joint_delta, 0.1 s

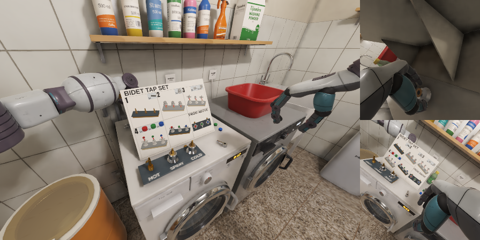R joints 152 94 -90 125 102 -75 4, 548 -418 201, -1 1 -100, 87 50 0, 47, tips 21 24 153, 30 91 155, 6 92 155. L joints 128 28 -94 65 126 -65 -80, 913 52 33, 23 -6 -97, 25 97 0, 46, tips 21 -25 153, 30 -91 155, 5 -91 154. Torso joints 291. Base. Head -8 31. Camera 264 -12 413, 85 -11 -52, -13 -99 0

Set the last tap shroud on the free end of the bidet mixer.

R500500500500500500500499t500500500 L495500501500497503498499t500500500i500500500m500500500 B500500500 E500500
